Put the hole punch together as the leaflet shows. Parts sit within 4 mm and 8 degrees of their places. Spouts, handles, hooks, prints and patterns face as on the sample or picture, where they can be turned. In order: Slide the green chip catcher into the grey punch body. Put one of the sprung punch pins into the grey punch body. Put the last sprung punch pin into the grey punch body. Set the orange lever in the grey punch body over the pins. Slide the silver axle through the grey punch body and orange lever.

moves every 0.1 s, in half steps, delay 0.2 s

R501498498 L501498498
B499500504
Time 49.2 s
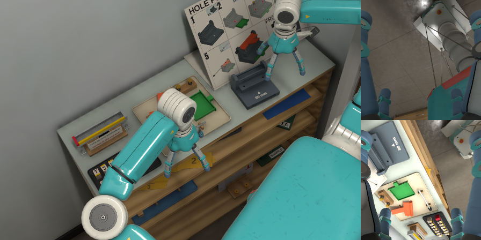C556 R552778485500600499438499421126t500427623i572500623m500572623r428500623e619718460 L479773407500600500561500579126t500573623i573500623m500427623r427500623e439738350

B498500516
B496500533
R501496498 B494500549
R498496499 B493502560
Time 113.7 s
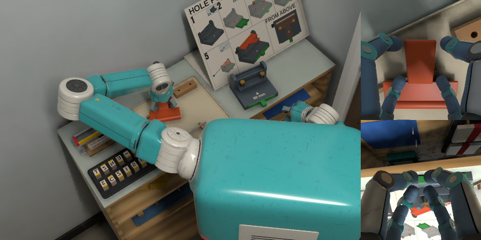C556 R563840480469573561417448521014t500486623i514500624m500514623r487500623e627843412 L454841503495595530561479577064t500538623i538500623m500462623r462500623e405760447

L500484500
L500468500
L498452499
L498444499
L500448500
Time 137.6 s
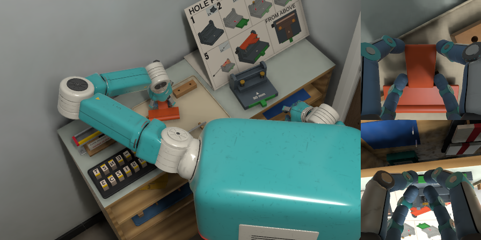C556 R563840480469573561417448521014t500486623i514500624m500514623r487500623e627843412 L454842505496595530564479574052t500532624i533500623m500467624r467500623e405759448

Lt500476489i467500483m500533483r532500484
Lt500477490i468500485m500532484r531500485
Li469500485
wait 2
L506482499500504500500
L514468500497512501500
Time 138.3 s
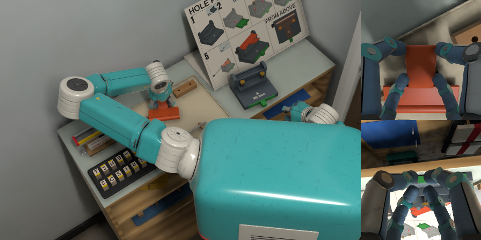C556 R563840480469573561417448521014t500486623i514500624m500514623r487500623e627843412 L454842505496595530564479574046t500530622i530500622m500470622r470500622e405759448

L540460500494528506500
L569460500491544511500
L587464502488560511500
L590468501486570510500
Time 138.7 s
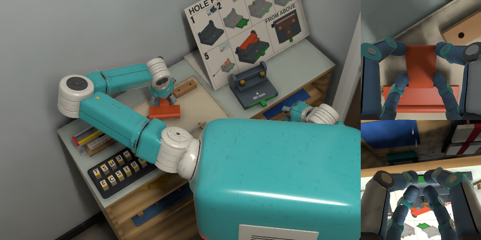C556 R563840479469573561417448521014t500486623i514500624m500514623r487500623e627843412 L458837505498596528572482567046t500530622i530500622m500470622r470500622e406758449

L584472500486574510500
L577476500487574508500e547494549
L569478500487574506500
L565480502489574502500
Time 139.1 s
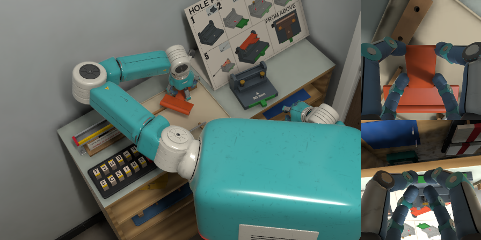C556 R563840480469573561417448521014t500486623i514500624m500514623r487500623e627843412 L478830505503598518598494519046t500530622i530500622m500470622r470500622e418758463

L561480502490576501500
L559482500491576499500
L559482500492576497500
L559482500493576496500
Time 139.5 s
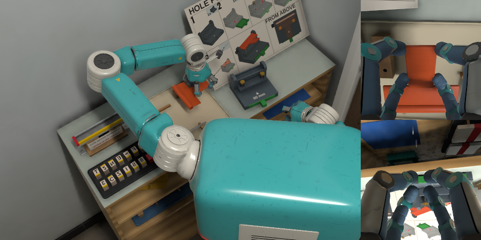C556 R563840480469573561417448521014t500486623i514500624m500514623r487500623e627843412 L491827505507599507596495471046t500530622i530500622m500470622r470500622e424758469

L559482500494576494500
L562480500495576492500
L565480499495576490500e550506526
L569478500497574486500e556506527
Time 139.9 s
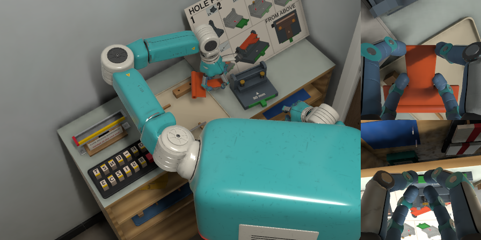C556 R563840480469573561417448521014t500486623i514500624m500514623r487500623e627843412 L504824506512599496565489425046t500530622i530500622m500470622r470500622e434760476

L578478501498574484500
L585480501498574484500
L588484500501568484500
L585490498501558484500
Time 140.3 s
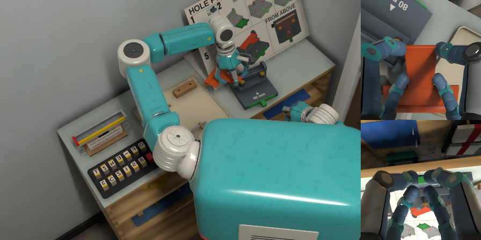C556 R563840480469573561417448521014t500486623i514500624m500514623r487500623e627843412 L519820506517597485514483402046t500530622i530500622m500470622r470500622e446762482

L565500499500542488500
L542508498501526491500
L517506499501512496500
L504500498501504498500
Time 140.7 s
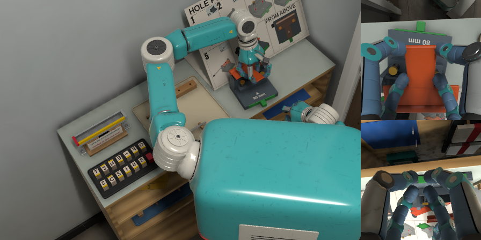C556 R563840480469573561417448521014t500486623i514500624m500514623r487500623e627843412 L537818506520595477470483406046t500530622i530500622m500470622r470500622e462766486

hold
hold
L499504497502504501500
L499512494503508502500
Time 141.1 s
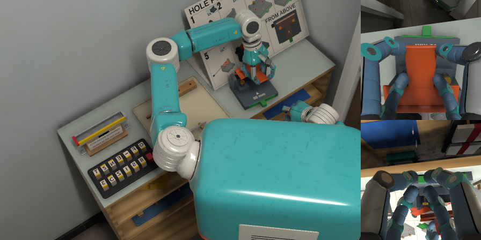C556 R563840480469573561417448521014t500486623i514500624m500514623r487500623e627843412 L539819506520595476464484408046t500530622i530500622m500470622r470500622e464767486

L502512494
L501508496
L497506498
L495506497
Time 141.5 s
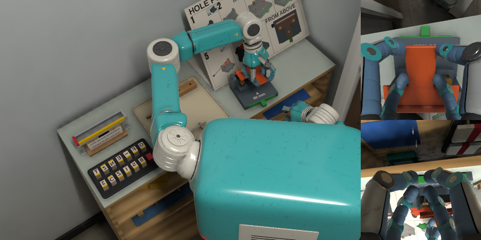C556 R563840480469573561417448521014t500486623i514500624m500514623r487500623e627843412 L539822505519595476461485409046t500530622i530500622m500470622r470500622e465768486

L497508498497500508500
L503514499495500516500
L504516501494500513500
L503516499
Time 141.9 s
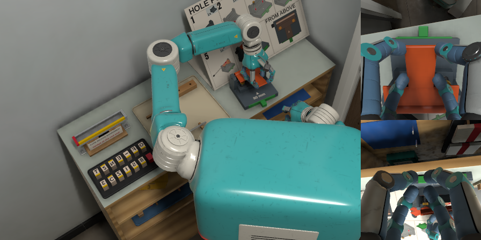C556 R563840480469573561417448521014t500486623i514500624m500514623r487500623e627843412 L539824505517595475462483409046t500530622i530500622m500470622r470500622e465769486

L500512500
L500506500
hold
L499498497
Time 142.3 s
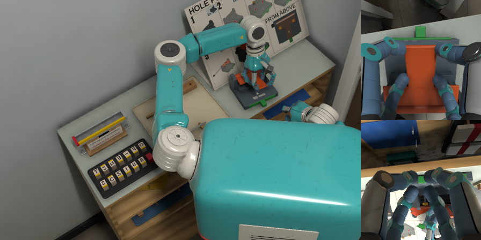C556 R563840480469573561417448521014t500486623i514500624m500514623r487500623e627843412 L539828505512595472463478410046t500530622i530500622m500470622r470500622e470771486

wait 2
Lt500488496i483501494m500517494r517501494
Lt500501500i499500500m500501500r501500500
Lt500501500i501500500m500499500r499500500
Lt500502500i502500500m500498500r498500500
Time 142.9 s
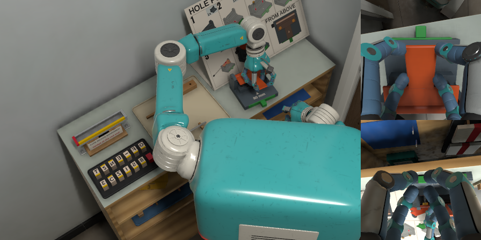C556 R563840480469573561417448521014t500486623i514500624m500514623r487500623e627843412 L539828505512596473463479410046t500530622i530500622m500470622r470500622e469771486

Lt500502500i502500500m500498500r498500500
hold
L500500500498500499500m500499500
Lt500501500r499500500
L499490497t500493501i501500501r499500501
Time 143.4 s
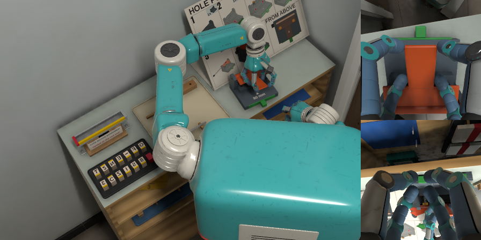C556 R563840480469573561417448521014t500486623i514500624m500514623r487500623e627843412 L539828505512595473463479410054t500534622i534500622m500467623r466500622e470771486

L499472497t500489501
L487458491503500502500t500492500
L466452478507498504500t500495497i485500496m500514496r513500497
L442458465508494505500t500489493i473500490m500526491r526500491
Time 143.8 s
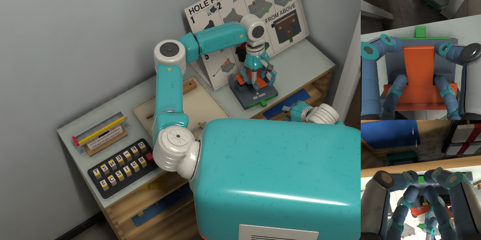C556 R563840480469573561417448521014t500486623i514500624m500514623r487500623e627843412 L539825505512595472463478410049t500528624i536500623m500466623r465500623e469770486

L422476454513492506500t500479489i463500482m500536483r536500482
L411494447518490509500i473500486m500527486r528500485e407470478
L407506444520488510500t500506506i509500508m500491508r492500508e411470471
L410510444518490509500t500510507i510500509m500491508r491500508
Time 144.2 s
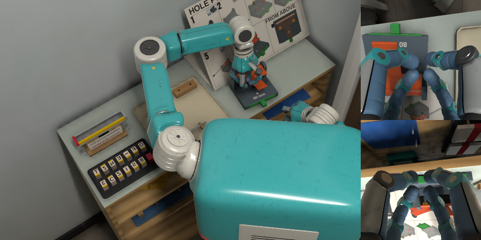C556 R563840480469573561417448521014t500486623i514500624m500514623r487500623e627843412 L523819496507598483469486406002t500509614i506500612m500493612r493500612e450762483

L441508462510494507500t500500502i498500502m500504501r503500501
L478500486t500504503i508500504m500493504r492500504
L499498497t500504502
L501498498500500500500m500490504r490500504
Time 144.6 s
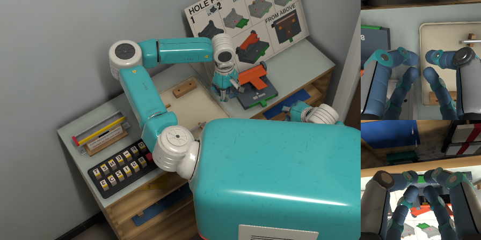C556 R563840480469573561417448521014t500486623i514500624m500514623r487500623e627842411 L510821488503600492474493404012t500515620i511500619m500489619r489500619e439759478

hold
hold
L499498497
L488500492
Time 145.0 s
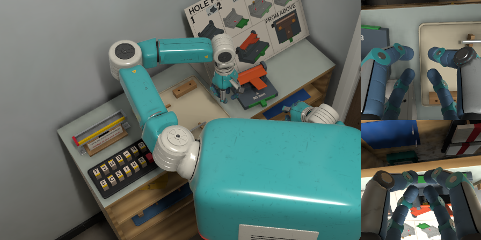C556 R563840480469573561417448521014t500486623i514500624m500514623r487500623e627842411 L510821488503600492474494404028t500521623i521500623m500480623r479500623e438759478

L475504486
L459510475502498501500
L444516466503498502500
L431520460506498502500
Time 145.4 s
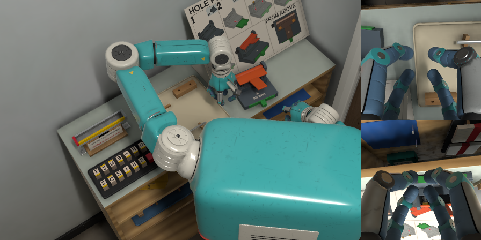C556 R563840480469573561417448521014t500486623i514500624m500514623r487500623e627842411 L507822486503600492475494404028t500521623i521500623m500479623r479500623e436759477

L422522454506498502500
L421522453505498503500
L422522454505496503500
L427520457
